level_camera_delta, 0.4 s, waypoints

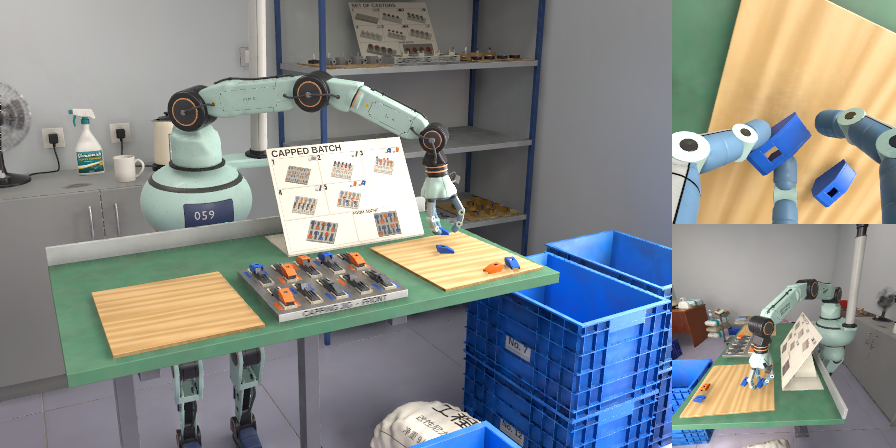R 284 554 1780, 11 99 -2, 32 -6 -95, 32, tips 0 -20 147, 29 17 147, -16 10 147. Base. Camera 603, 0 29 96, 100 1 0

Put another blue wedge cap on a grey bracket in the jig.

R448468449498466503485t500505498i500500499m505494497 B500500500
